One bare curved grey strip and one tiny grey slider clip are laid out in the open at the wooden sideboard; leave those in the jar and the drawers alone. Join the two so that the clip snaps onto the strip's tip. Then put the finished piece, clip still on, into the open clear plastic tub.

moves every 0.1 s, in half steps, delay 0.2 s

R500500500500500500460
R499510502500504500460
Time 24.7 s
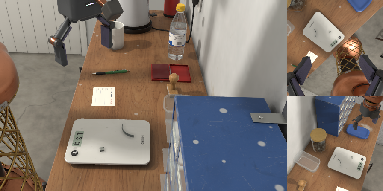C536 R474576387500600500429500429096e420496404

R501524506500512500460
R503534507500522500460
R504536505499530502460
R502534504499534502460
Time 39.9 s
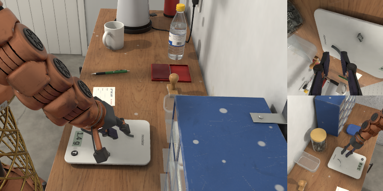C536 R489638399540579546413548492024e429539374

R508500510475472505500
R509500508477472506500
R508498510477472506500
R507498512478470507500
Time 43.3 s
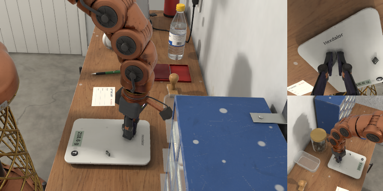C536 R495647409491599505455500411006e460542416

hold
hold
hold
R509488494498498499500
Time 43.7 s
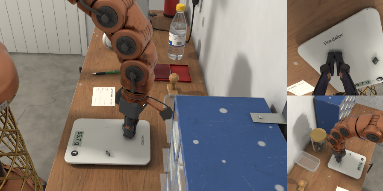C536 R495647409491599505455500411003e460542416

R520476492495496497500
R527474489490488490500
R531480487484480484500
R531482487479476481500
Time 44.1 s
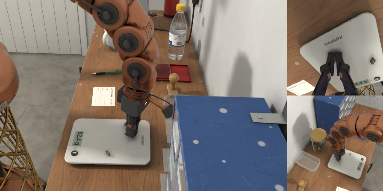C536 R497645408492600503456499410003e460541417

R530484489476474481500
R530484489475474483500
R528486488474476485500
R529486486473476486500
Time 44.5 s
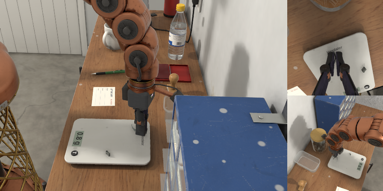C536 R504641405504599489471491405003e458538424

R527486485473476486500
R526484484473476486500
R521484483472476488500
R508484481471478490500
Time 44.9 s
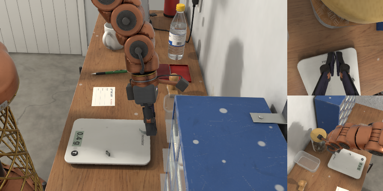C536 R510638402518595473487475404003e456539433

R492484480470478491500
R480486486468478490500
R471494492467480492500
R468496497466482494500
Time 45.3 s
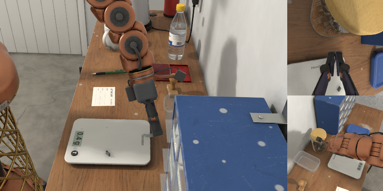C536 R512635398531586459501456410003e451541442

R468496497466482494500
R468498500466482496500
R468500497466486496500
R478498500473490496500
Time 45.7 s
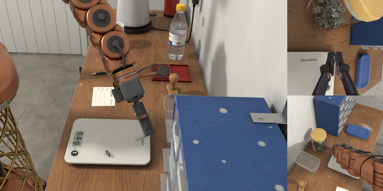C536 R506634398543572445511436424003e442549458

R484500499481494499500
R488502499486496500500
R489500502488496499500
R487500501488496499500
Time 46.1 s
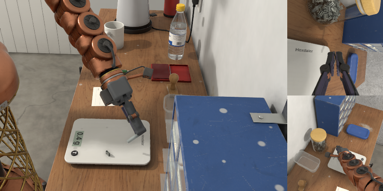C536 R501634397549559437515422439003e435559470

R486502500486494500500
R486502500481494499500
R484500501479494498500
R483500503475492498500
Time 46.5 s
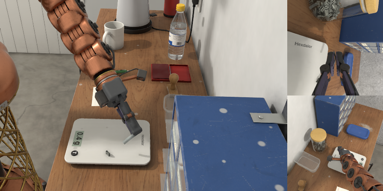C536 R498634397553553433518416448003e432564474

R476502503470492499500
R473504504467490499500
R474504506470492499500
R471510507478496500500
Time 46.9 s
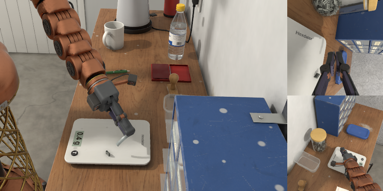C536 R493635397557541428519409463003e429572480

R476516503
R489512502
R496508499e544468489
R497504501500500500500
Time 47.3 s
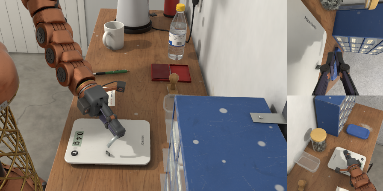C536 R488637398560529426520404478003e425582486

R500504500
hold
hold
hold
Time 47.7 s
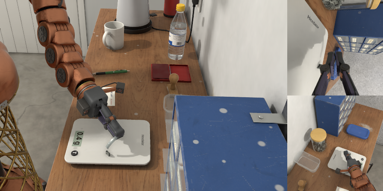C536 R487638399560529425520404478003e430578484

hold
R498504499501500498500e507498497
R498510496502500497500
R498510496
hold
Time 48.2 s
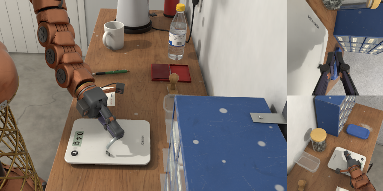C536 R487639398560529426519404478003e430578484

R501500498
R504502498
hold
R501500498
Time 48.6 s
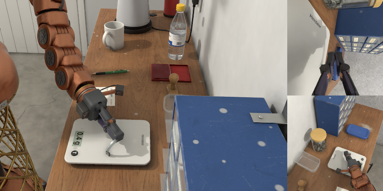C536 R487640398560529426518404477003e431579484

R501500498
hold
hold
Re514482493
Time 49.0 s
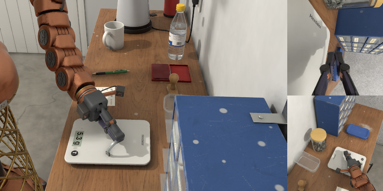C536 R488641397560529426518404477003e432580483

Re514482493
hold
R500500500
R500500500501502498500
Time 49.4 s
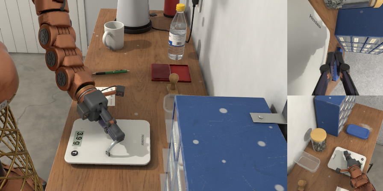C536 R488640397560529426518404477003e433578482

R498500499502502494500
R498498496503502488500
R495496497503504478500
R493496495502506472500
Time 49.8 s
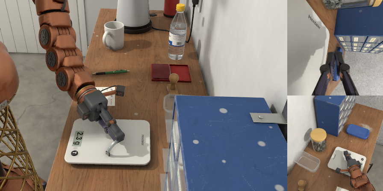C536 R488640397561528426515404476003e433578482

R492496497501504470500
R492498497503504471500
R494498498502502475500e509520501
R492500497507502478500
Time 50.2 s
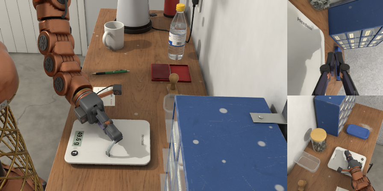C536 R486639397562519424497404474003e433584483

R500500500501500503500
R504502501497500512500
hold
R500500500
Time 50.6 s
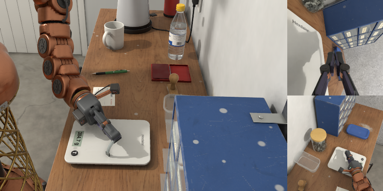C536 R486639396563514424489404473003e434586483

hold
hold
hold
R500500500501500498500
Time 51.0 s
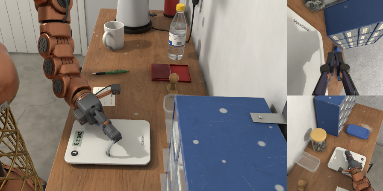C536 R486639397563514424489404473003e435586483

R497496498506500492500
R495494497510502485500
R495494497512502482500
R495496497511502483500
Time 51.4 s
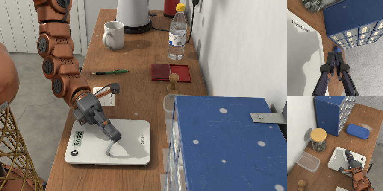C536 R485639396563514424485406471003e434586484

R497498498507502490500
R498500499503500495500
R498502499501500498500
R500504500
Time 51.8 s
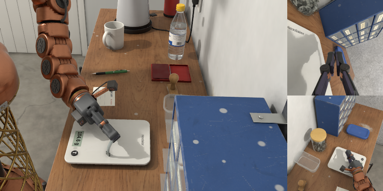C536 R485638396563513424476410465003e433587484

hold
R500500500
hold
hold
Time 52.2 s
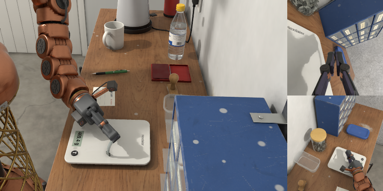C536 R485638396564512424475410465003e433588484

hold
hold
hold
R498500499497500501500
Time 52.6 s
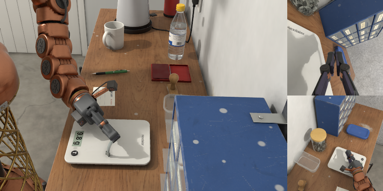C536 R485638396564513424475410465003e433587484

R497500501496500499500
R497500501494500498500
hold
R498504499498500499500
